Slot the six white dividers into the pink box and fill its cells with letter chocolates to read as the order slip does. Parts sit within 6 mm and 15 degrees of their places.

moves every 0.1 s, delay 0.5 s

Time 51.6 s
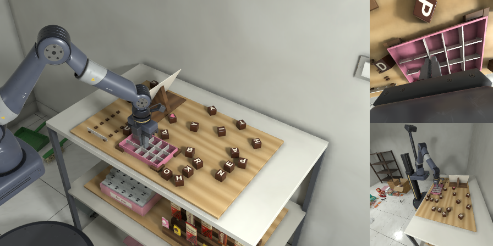C539 R463767541500600500581500441010e403650527

R487482504500489500518
R477487508500480500500
R469493511500472500500
R464498512500467500500
R462500513500465499500
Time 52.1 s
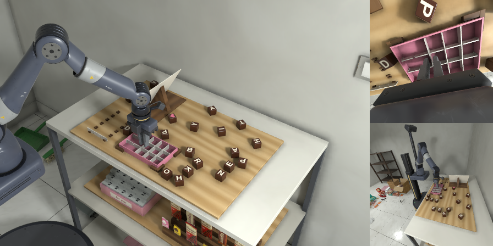C539 R462763541500600500582500442012e401648526

R461500513500465500500
R462501513500465500500
R462501513500465500500
R463501513500466500500
R462501513500465500500
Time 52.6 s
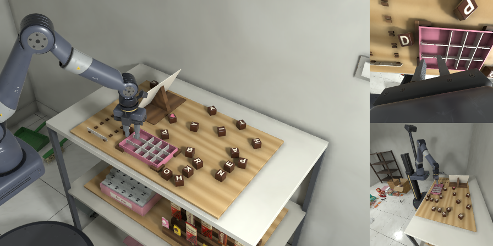C539 R449758546500600500598500480030e391640528

R465501512500468500500
R470500510500473501500
R477500508500479501500
R485500505500486500500
R492500502501492500500
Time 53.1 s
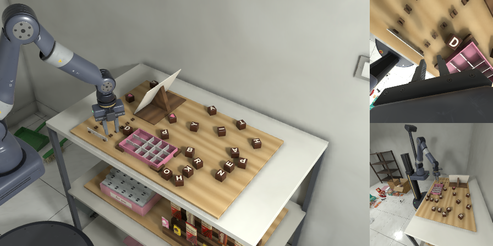C539 R429758553501600500590500544030e380634530

hold
hold
hold
hold
hold
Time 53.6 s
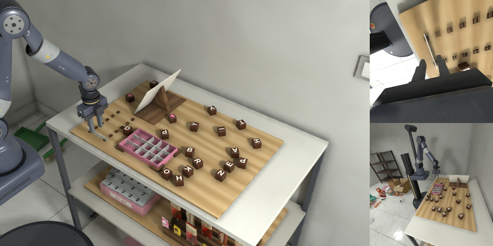C539 R414759558500600500561500579030e373631532

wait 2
R500504500
R500509501
R500514502
R501517502499500500486
R501516501
R500511500500500500472
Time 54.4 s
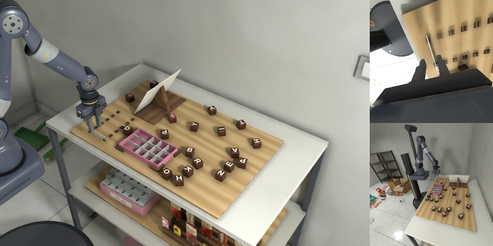C539 R414759558500600501559500581030e372631532

R500505500
R500502500
hold
hold
R500493499
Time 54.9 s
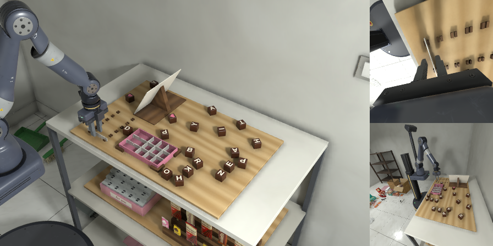C539 R414766559500600499559501581019e378635536

R501486499500501500500
R505477498500507500500
R512473496500515500500
R522479493500524500500
R529489490500532500500
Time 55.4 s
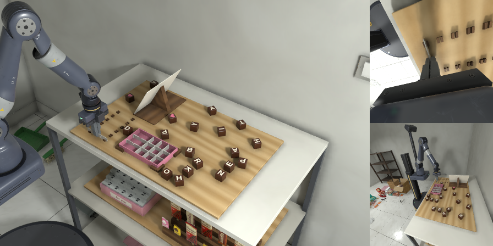C539 R414768559500600500559500581001e379635537

R533497489500537500500
R534501489500538500500
R534502490500538500500
R534502489500538500500
R533502489500537500500
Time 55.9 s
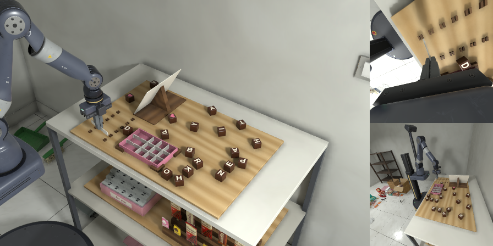C539 R420757558500600500575500567001e374632531

R533502490500537500500
R531502490500535500500
R526501491500530500500
R518500494500521499500
R511500496500513499500
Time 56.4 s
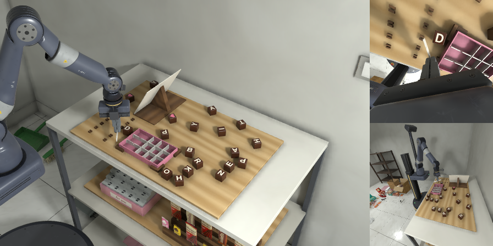C539 R438757552500600500600500501001e385636530

R505500498500506500500
R501500500500502500500
hold
hold
hold
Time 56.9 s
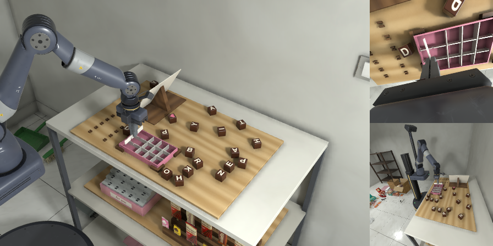C539 R453758547500600500584500446001e394642528

hold
hold
hold
hold
R500502499
R500504499
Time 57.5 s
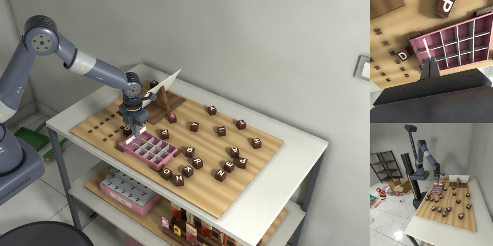C539 R455758547500600500581500441001e395643528

R500506500
R500507500
R499507500
R499505499
R499505499
R500506500
R499507500
R499507500
